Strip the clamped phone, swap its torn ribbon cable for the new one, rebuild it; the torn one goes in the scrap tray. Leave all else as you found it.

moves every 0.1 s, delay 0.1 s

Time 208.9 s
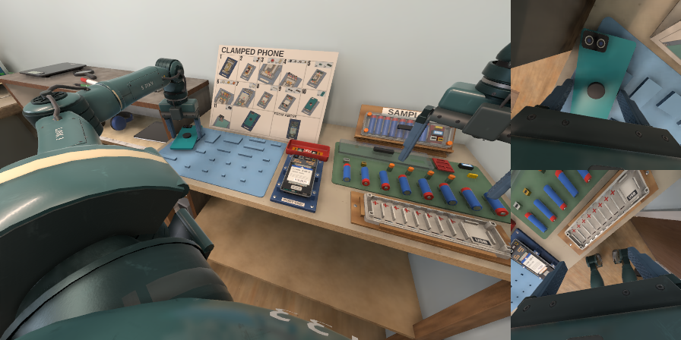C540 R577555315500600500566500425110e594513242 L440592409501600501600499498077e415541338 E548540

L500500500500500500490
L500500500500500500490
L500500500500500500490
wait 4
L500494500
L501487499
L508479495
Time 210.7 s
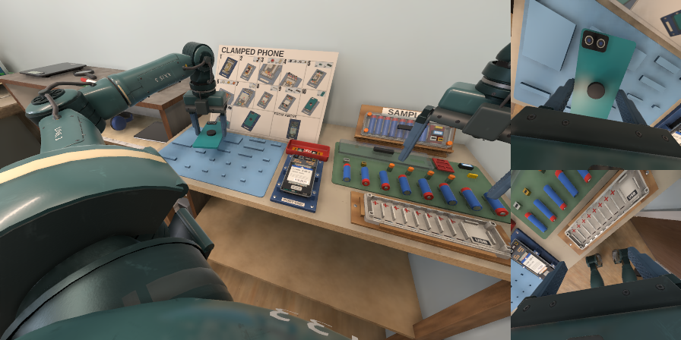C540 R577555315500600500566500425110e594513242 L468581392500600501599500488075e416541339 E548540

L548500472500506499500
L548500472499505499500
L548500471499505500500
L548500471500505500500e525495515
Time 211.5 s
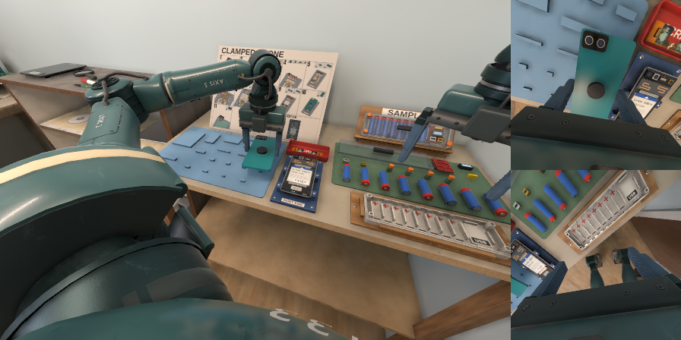C540 R577556315500600500566500425110e594513242 L508581368500600501596500473075e434539350 E548540

L547500472499505500500
L543502475500505500500
L536505479500504499500
L523508486500503499500
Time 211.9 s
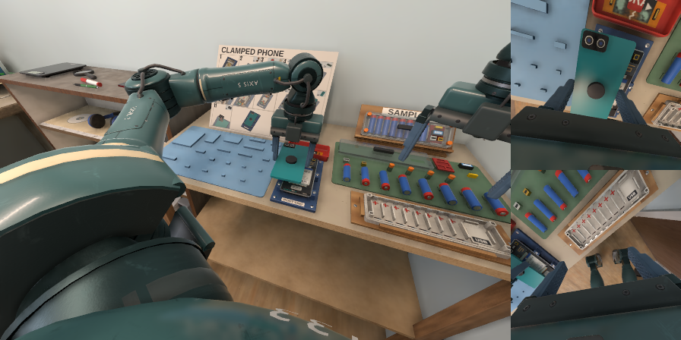C540 R577555315500600500566500425110e594513242 L526581357500600500594500466075e450537355 E548540

L512509493
L504507498
hold
L500500500
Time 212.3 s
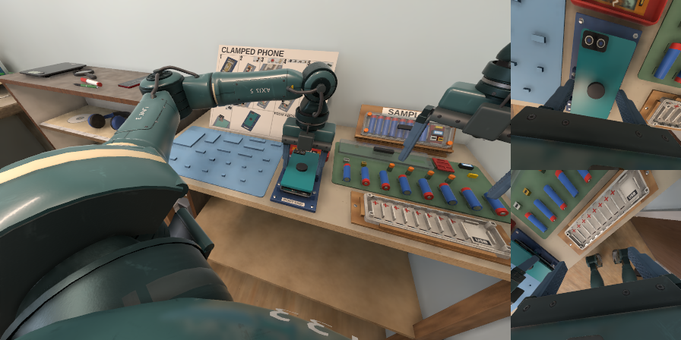C540 R577555315500600500566500425110e594513242 L531584354501600500593499464075e456537356 E548540

hold
L500500500
L500503500
L500507500
L500508499
L500507499
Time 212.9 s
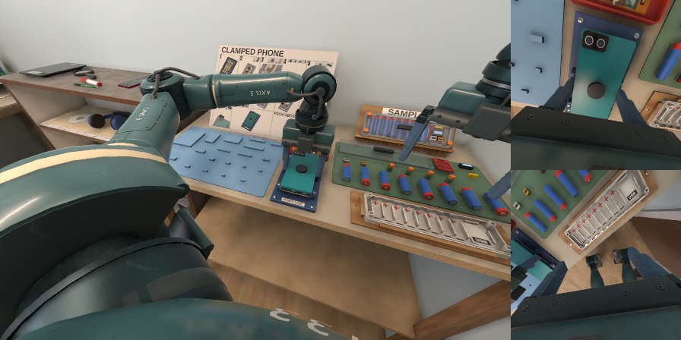C540 R577555315500600500566500425110e594513242 L531586354501600500593499464075e456538357 E548540

L500508500
L500510500
L499512500
L499515500
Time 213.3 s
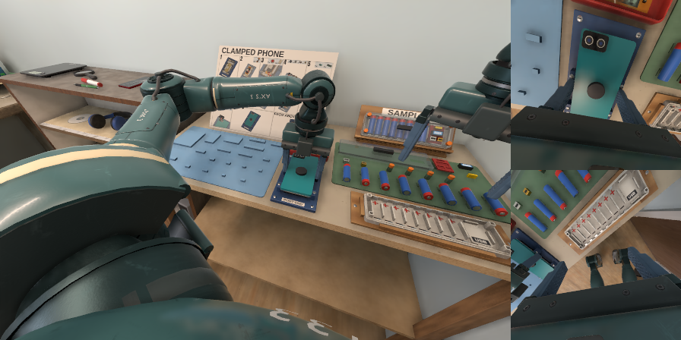C540 R577555315500600500566500425110e594513243 L531588354501600501594499465075e456539357 E548540

hold
hold
L500510500
L500506500
L500501500
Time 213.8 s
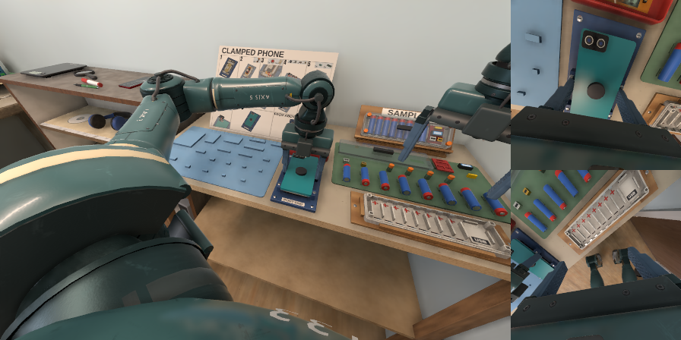C540 R577555315500600500566500425110e594513243 L531588355502600501594499465075e456539357 E548540

L500497500
hold
hold
hold
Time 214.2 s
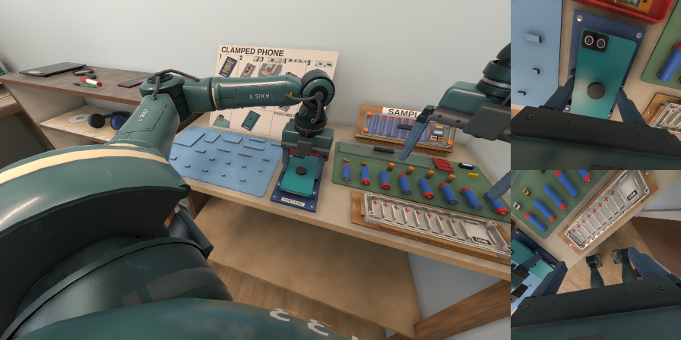C540 R577555315500600500566500425110e594513242 L531588354501600500594499465075e455539356 E548540

hold
L500498500
L500500500
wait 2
L500501500500500501510
L500501500500500501509
hold
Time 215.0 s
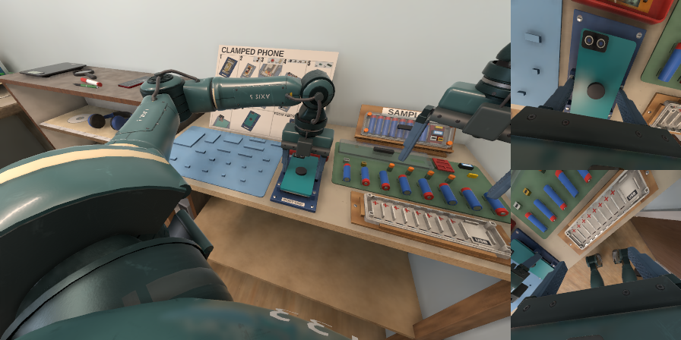C540 R577555315500600500566500425110e594513242 L531588354501600500594499465080e456539357 E548540

hold
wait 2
L500495500
L500489499
L499478496
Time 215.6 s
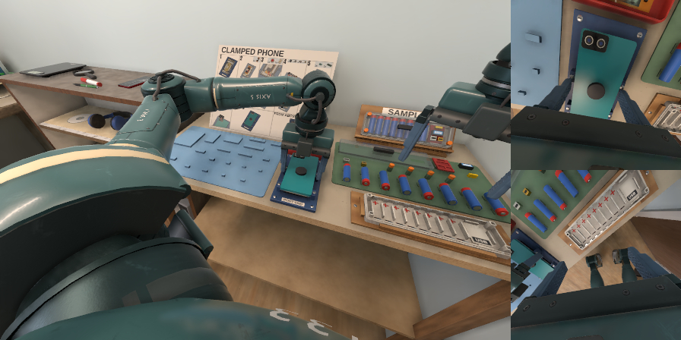C540 R577555315500600500566500425110e594513242 L531587354500600500594500465084e456539357 E548540

L497470493e499486499
L496466489
L495468487
L496477489
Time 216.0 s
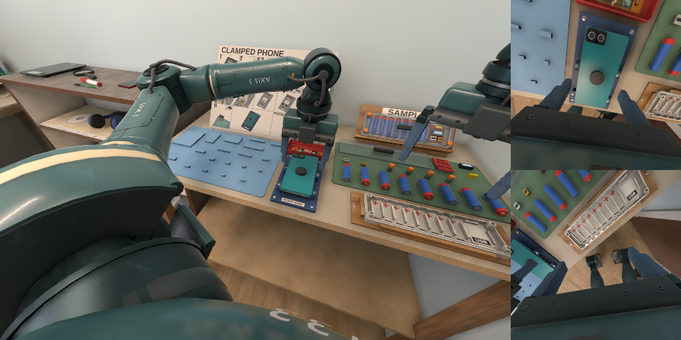C540 R577555315500600500566500425110e594513242 L530578352500600500594500465084e456534356 E548540

L498485493
L499493497
hold
hold
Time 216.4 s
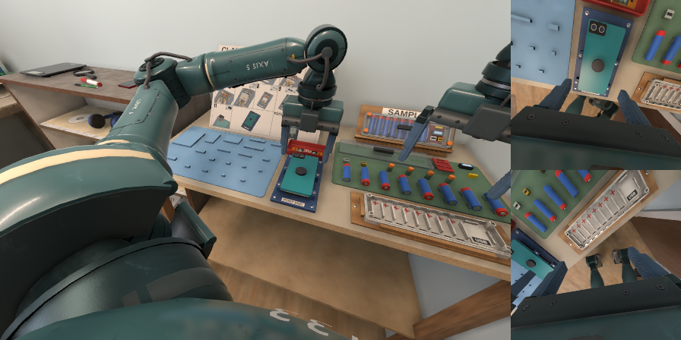C540 R577555315500600500566500425110e594513242 L529569348500600501593500464084e456532356 E548540

hold
hold
hold
hold
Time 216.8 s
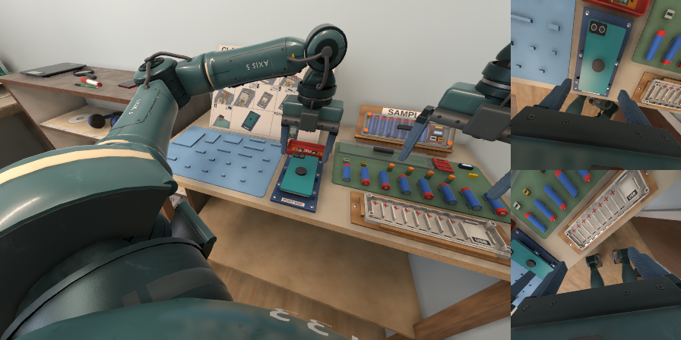C540 R577555315500600500566500425110e594513242 L529569348500600500593500464084e456532356 E548540

hold
hold
hold
hold
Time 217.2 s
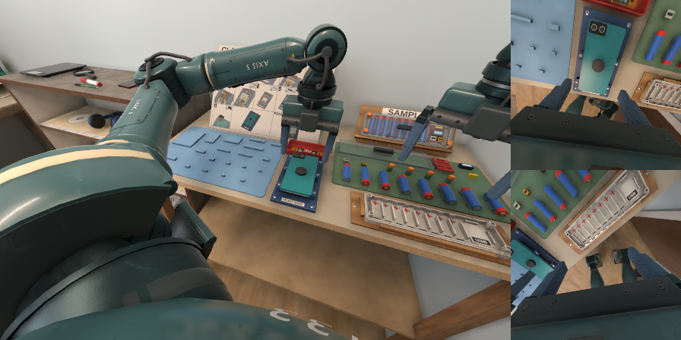C540 R577555315500600500566500425110e594513242 L529569348500600500593500465084e456532356 E548540

done
